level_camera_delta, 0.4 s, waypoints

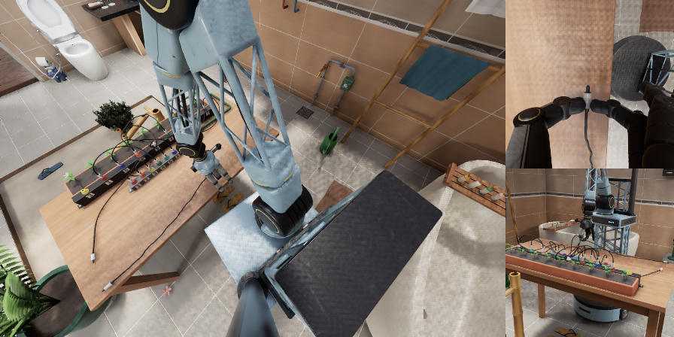R -199 759 401, 10 99 7, 71 -2 -70, 6, tips 0 -19 159, 30 94 176, 0 10 159, -30 95 176. Base. Camera 831, 0 87 49, 100 0 0

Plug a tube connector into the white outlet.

R490469519495508515494t500524482i500500500m500466471r500501499
